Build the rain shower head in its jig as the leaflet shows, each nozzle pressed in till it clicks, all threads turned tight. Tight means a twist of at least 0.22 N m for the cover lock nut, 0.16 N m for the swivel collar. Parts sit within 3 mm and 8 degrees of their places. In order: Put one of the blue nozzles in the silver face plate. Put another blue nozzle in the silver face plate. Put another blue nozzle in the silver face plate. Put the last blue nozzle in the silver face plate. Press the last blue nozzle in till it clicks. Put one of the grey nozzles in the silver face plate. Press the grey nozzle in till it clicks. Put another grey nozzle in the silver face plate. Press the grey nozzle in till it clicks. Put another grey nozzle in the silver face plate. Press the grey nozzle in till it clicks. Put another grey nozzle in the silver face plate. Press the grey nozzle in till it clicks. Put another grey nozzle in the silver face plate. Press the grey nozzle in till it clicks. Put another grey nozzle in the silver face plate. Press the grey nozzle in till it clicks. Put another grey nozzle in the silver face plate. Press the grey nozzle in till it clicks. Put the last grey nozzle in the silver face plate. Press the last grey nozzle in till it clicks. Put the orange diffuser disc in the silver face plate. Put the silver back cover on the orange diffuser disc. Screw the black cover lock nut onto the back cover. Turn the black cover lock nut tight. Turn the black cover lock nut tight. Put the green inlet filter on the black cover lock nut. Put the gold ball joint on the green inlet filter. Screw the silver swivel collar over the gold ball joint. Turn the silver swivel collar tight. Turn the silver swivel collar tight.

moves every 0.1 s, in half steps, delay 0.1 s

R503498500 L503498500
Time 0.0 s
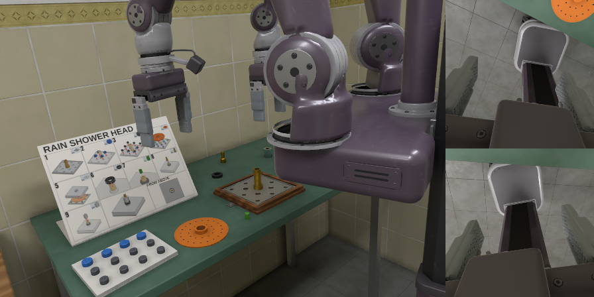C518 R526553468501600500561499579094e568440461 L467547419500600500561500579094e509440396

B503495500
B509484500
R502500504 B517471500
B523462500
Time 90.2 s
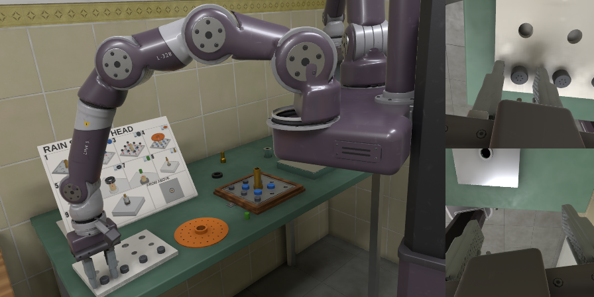C518 R598553569500600499561500579094e594449518 L420625414500600500579500562036e456508411

L503498500500500500464
hold
hold
L501498498
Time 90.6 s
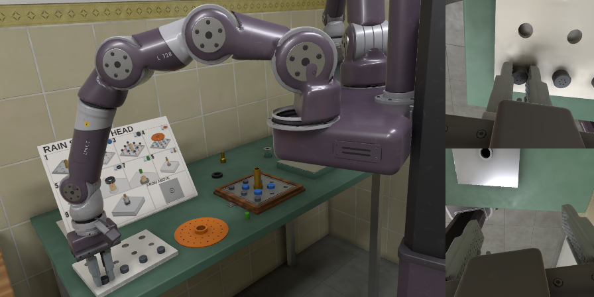C518 R598554569500600499561500579094e594449518 L420625414500600500579500562018e456508411

L501496498
L501486498
L504472501
L521460516
L540454533
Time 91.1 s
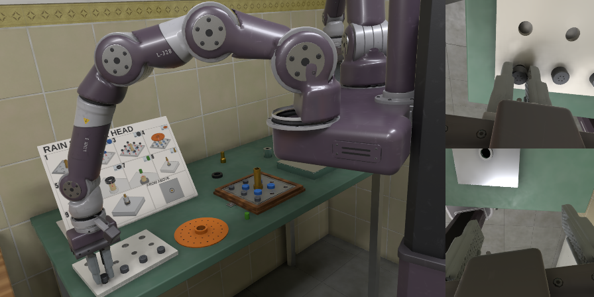C518 R598553569500600499561500579094e594449518 L420621414500600500579500562018e457503412

L566462552
L582474567
L591486572
L590492574
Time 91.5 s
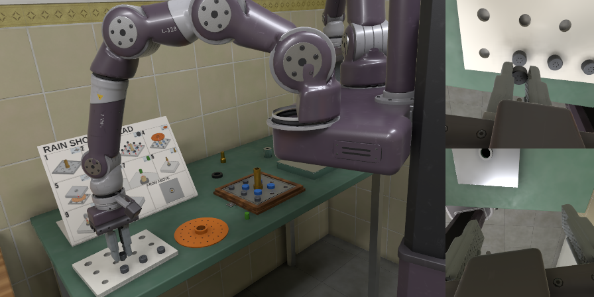C518 R598554569500600499561500579094e594449518 L434614426499600499579501562018e462492422

L590494574
L590494574
L593496573
L591496575
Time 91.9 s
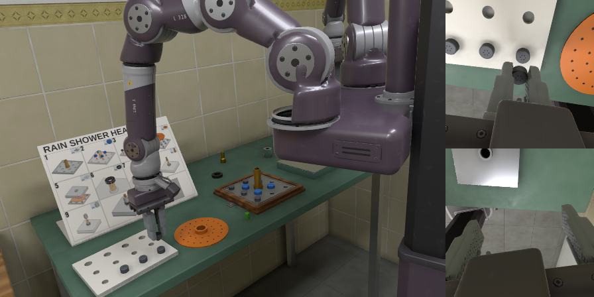C518 R598554569500600499561500579094e594449518 L452613442499600500579501562018e471488436

L590494574
L590494574
L590494574
L588494575
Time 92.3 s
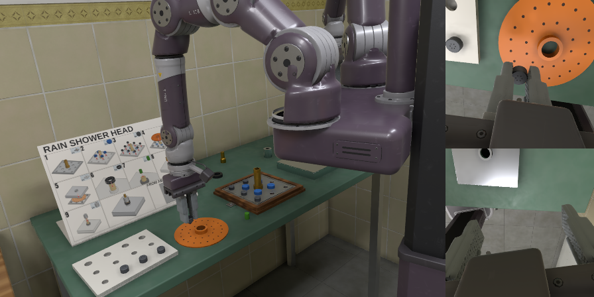C518 R598554569500600499561500579094e594449518 L471613457500600500579500562018e482486451

L588494575
L587494577
L587494577
L587494579
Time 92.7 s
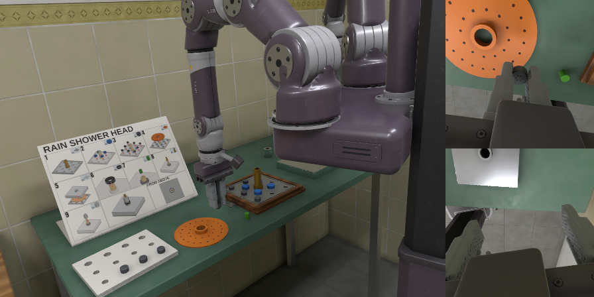C518 R598554569500600499561500579094e594449518 L490612473500600500579500562018e498485465

Re500502500 L586494578e588502540
L587494577
L590494576
L590496576
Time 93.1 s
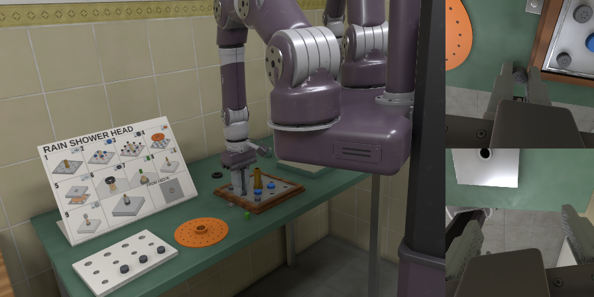C518 R598554569500600499561500579094e594449518 L508611489500600500579500562018e515486472

L585502572
L577510567
L558522549
L537530530
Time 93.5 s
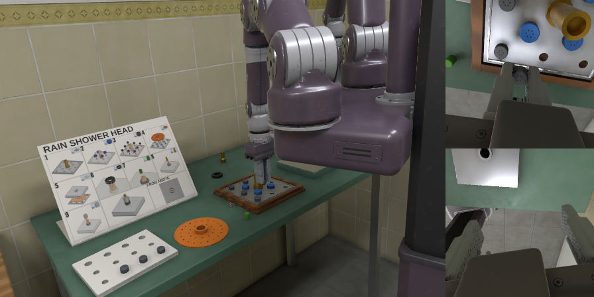C518 R598554569500600499561501579094e594449518 L525612503500600500579500562018e528491477

L519522514
hold
hold
hold
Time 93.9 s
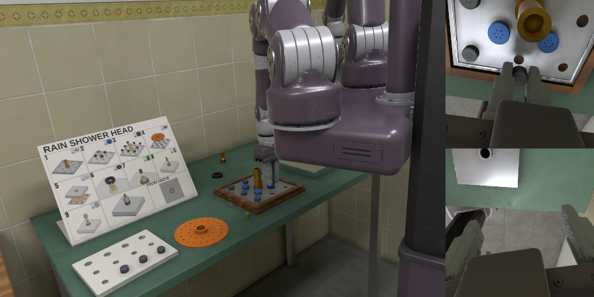C518 R598554569500600499561501579094e594449518 L528616506500600500579499562018e529494478

L498514499
L498528499
L498530499
L498522499
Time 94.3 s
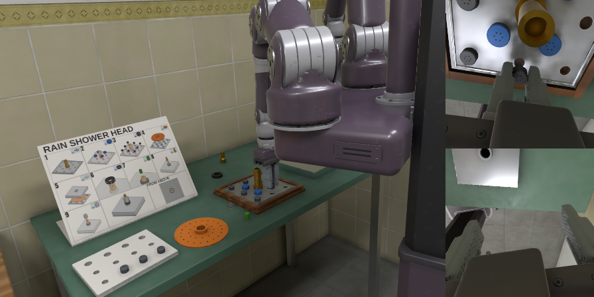C518 R598554569500600499561501579094e594449518 L528620506500600500579500562018e529498479

L500516500
L500514497
L500510497
L501510498
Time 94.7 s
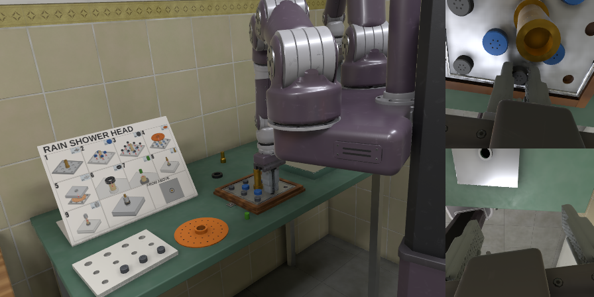C518 R598554569500600499561501579094e594449518 L528623506500600500579500562018e529501480

L501510498
hold
L501510498500500500500
hold
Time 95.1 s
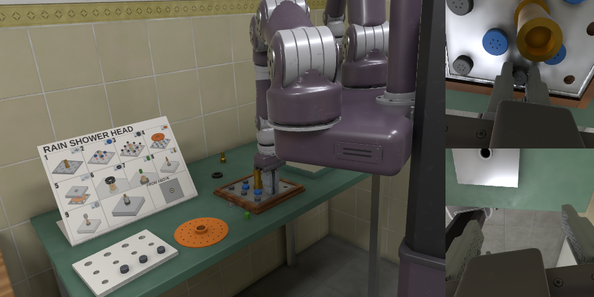C518 R598554569500600499561501579094e594449518 L528623506500600500579500562018e529501480

hold
L501502498
L501498498500500500510
L500498497500500500509
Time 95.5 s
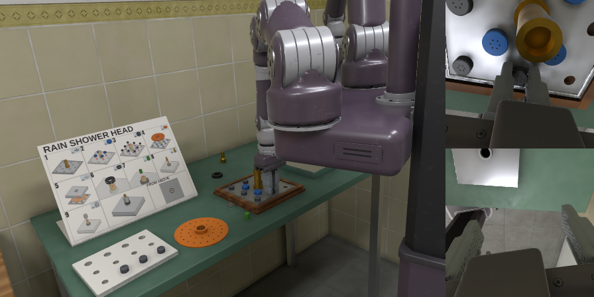C518 R598554569500600499561501579094e594449518 L528623506500600500579500562018e529501480

hold
L500498497
L500494497
L500482497
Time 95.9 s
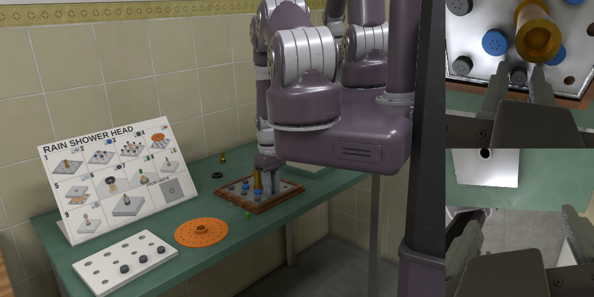C518 R598554569500600499561501579094e594449518 L528623506500600500579500562027e529501480

L501470496
L503476497
hold
hold
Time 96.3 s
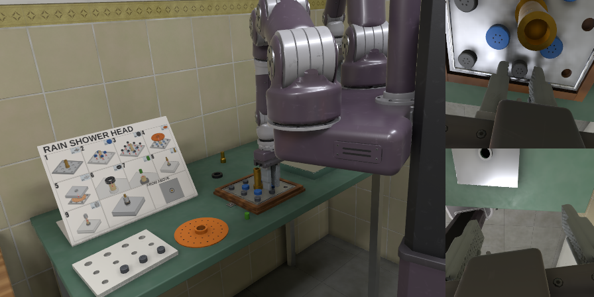C518 R598554569500600499561501579094e594449518 L528619506500600500579500562027e529497479

L498498499500500500473
hold
hold
hold
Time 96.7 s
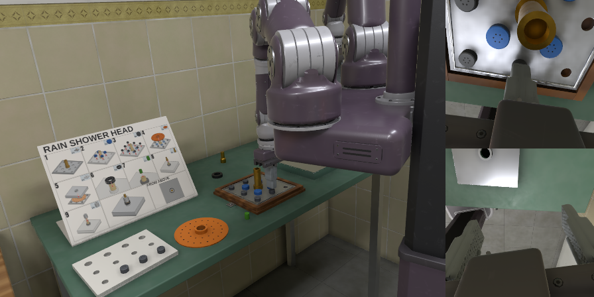C518 R598554569500600499561501579094e594449518 L528619506500600500579500562000e529497479

hold
L500506497
L500516497
L501524498
L501528498
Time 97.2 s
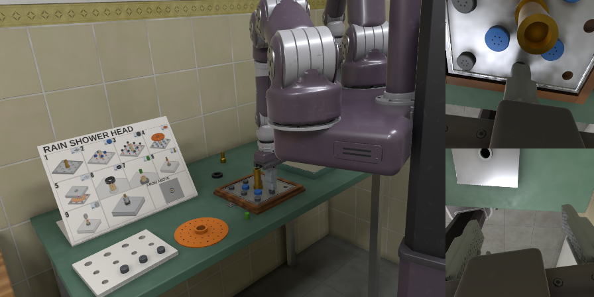C518 R598554569500600499561501579094e594449518 L528621506500600500579500562000e529500480

L501524496
L501520496
L501514496
L501508496
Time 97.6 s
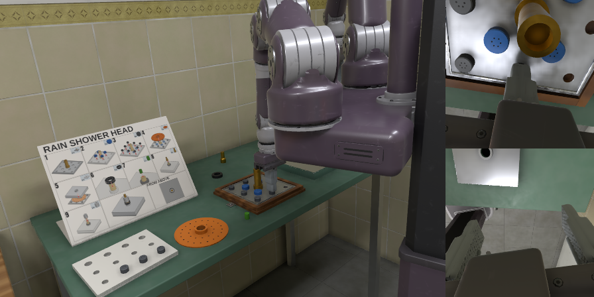C518 R599554569500600499561501579094e594449518 L528622506499600500579500562000e529500480

L501506496
hold
hold
hold
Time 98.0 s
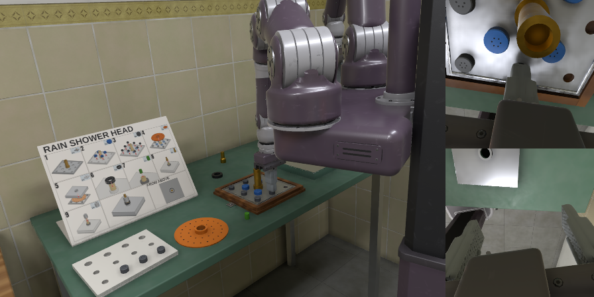C518 R598554569500600499561501579094e594449518 L528622506500600500579500562000e529500480

L503496497
L498484493500500500536
L480474480
L458472460
L435478443
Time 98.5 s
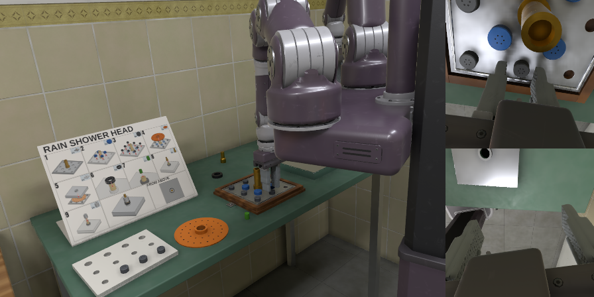C518 R599554570500600499561501579094e594449518 L525619504499600500579500562036e526495478

L423486433
L417490427
L417492427500500500500
L419494426
